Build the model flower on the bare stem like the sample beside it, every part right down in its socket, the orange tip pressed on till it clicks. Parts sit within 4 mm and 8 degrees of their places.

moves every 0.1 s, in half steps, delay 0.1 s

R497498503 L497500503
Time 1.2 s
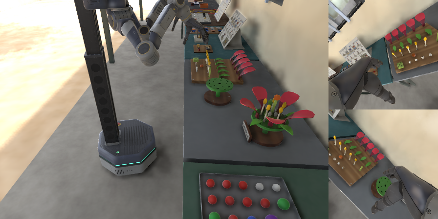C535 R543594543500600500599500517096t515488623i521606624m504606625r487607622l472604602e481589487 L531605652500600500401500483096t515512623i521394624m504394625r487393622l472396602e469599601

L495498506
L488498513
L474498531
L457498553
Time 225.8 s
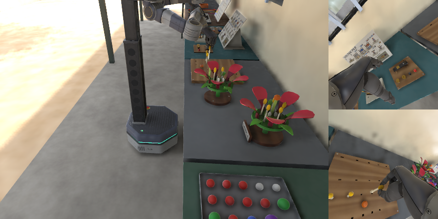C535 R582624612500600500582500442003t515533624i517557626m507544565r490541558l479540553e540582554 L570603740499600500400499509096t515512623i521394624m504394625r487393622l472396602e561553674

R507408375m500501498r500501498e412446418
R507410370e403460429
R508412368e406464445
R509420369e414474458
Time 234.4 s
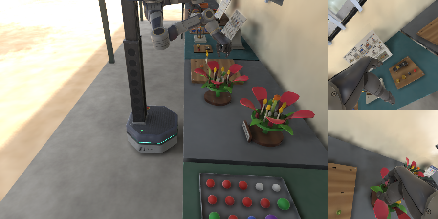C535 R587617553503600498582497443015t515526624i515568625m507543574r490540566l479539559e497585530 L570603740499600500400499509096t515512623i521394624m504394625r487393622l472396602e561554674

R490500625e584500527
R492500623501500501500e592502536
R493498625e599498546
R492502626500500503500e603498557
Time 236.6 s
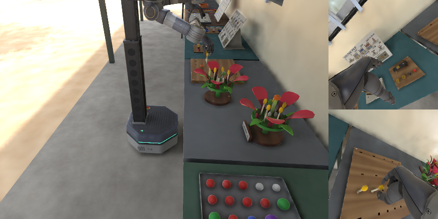C535 R582646633500600500582500443015t515526624i515568625m507543574r490540566l479539559e548591571 L570603740499600500400499509096t515512623i521394624m504394625r487393622l472396602e561553674

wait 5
Rt500504500i500495500
R497500500
Ri500495500
Rt500503500i501495500
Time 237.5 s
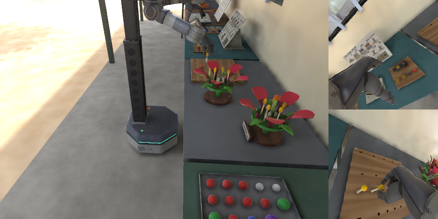C535 R582646633500600500582500443010t515529624i515564625m507543574r490540566l479539559e547592571 L570603740499600500400499509096t515512623i521394624m504394625r487393622l472396602e561553674

Rt500503500i501495500
Rt500503500i501495500
Rt500503500i500495500
Rt500499500i500498499
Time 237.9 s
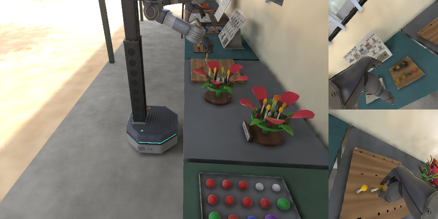C535 R582646633500600500582500443005t515532624i516559626m507543574r490540566l479539559e547592571 L570603740499600500400499509096t515512623i521394624m504394625r487393622l472396602e561553674

Rt500504499i500495498m500500499r500500499
Rt501509497i502492496m500500497r500500497l501500497
R499490499t501511497i502492497
R499478499i502492497m500500497r500500497
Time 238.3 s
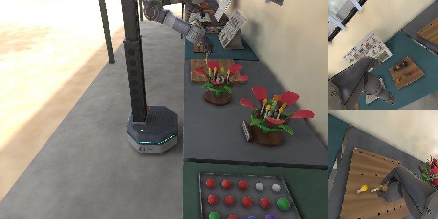C535 R582646633500600500582500443004t515532624i516557625m507544573r490540565l479539558e547592571 L570603740499600500400499509096t515512623i521394624m504394625r487393622l472396602e561553674

R499452499i501491497m500500497r500500497l501500498
R498428496m500500497l501500498e511468497
R496414480500498500500t501510497m500500497r500500497l500500498e510440477
R494410456500494500500m500500497l500500498e500404448
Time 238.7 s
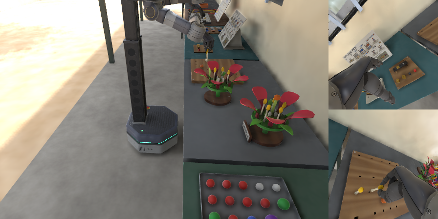C535 R582636633500600500582500443003t515533624i516557625m507544569r490540561l479539555e549588571 L570603740499600500400499509096t515512623i521394624m504394625r487393622l472396602e561553674

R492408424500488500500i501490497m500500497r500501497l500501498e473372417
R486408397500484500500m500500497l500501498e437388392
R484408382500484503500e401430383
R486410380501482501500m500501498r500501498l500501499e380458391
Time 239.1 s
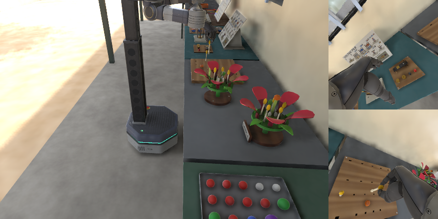C535 R581617618501600500587499450003t515533624i516557625m507544565r490541558l479540552e543565554 L570603740499600500400499509096t515512623i521394624m504394625r487393622l472396602e561553674

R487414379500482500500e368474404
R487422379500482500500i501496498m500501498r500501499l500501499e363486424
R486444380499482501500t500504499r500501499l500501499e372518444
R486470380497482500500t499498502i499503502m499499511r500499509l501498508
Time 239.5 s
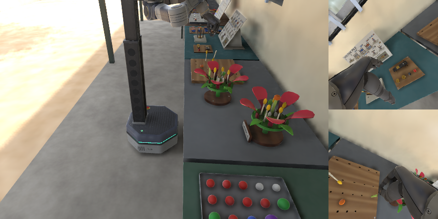C535 R579598591500600501593500462000t516539622i517550623m507545563r490542557l478541551e515558533 L570603740499600500400500509096t515512623i521394624m504394625r487393622l472396602e561553674

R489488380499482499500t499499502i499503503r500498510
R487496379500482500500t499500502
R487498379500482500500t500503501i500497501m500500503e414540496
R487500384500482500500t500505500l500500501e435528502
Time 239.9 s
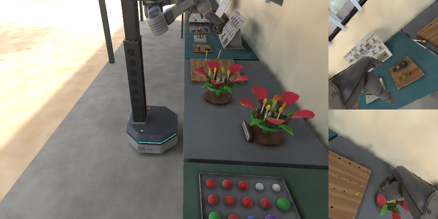C535 R576594564500600501597500475000t515538624i516554626m506544574r490540566l479539559e490568527 L570603740499600500400499509096t515512623i521394624m504394625r487393622l472396602e561553674

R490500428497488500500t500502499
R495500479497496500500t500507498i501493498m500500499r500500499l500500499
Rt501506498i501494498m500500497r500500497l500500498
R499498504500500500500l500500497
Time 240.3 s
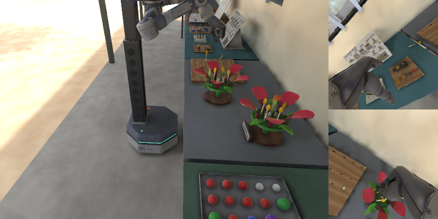C535 R575594548500600501599500483000t515540624i517551625m506543574r490540566l479539559e480572527 L570603739500600500400500509096t515512623i521394624m504394625r487393622l472396602e561554674

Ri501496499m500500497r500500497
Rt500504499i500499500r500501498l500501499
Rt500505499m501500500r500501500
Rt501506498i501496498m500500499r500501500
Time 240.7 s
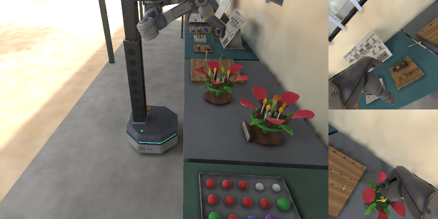C535 R575594548500600501599500483000t515539625i517551625m506544570r490540562l479539556e480572527 L570603740499600500400499509096t515512623i521394624m504394625r487393622l472396602e561554674

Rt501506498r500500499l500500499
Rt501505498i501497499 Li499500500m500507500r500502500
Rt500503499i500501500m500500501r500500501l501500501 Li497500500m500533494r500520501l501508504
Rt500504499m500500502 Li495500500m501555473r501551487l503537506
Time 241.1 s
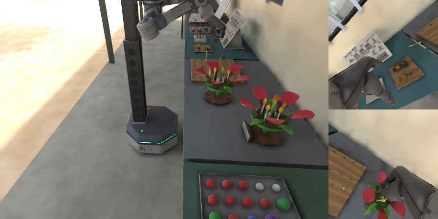C535 R575594548500600501599500483000t515539625i518549625m506544570r490541562l478540556e480572527 L570603740499600500400499509096t515512623i521394624m504395625r487394622l472396602e561554674

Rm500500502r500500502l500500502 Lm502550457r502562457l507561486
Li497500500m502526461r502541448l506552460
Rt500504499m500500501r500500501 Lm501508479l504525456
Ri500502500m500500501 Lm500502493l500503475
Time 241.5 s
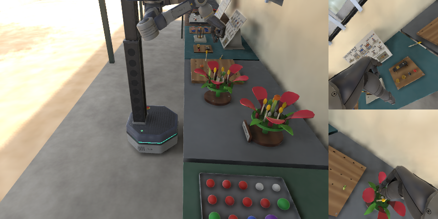C535 R575594548500600501599500483000t515538625i518549625m506544572r490541564l479540558e480572527 L570603740499600500400499509072t515512623i516396624m506455585r489460583l478458589e561554674

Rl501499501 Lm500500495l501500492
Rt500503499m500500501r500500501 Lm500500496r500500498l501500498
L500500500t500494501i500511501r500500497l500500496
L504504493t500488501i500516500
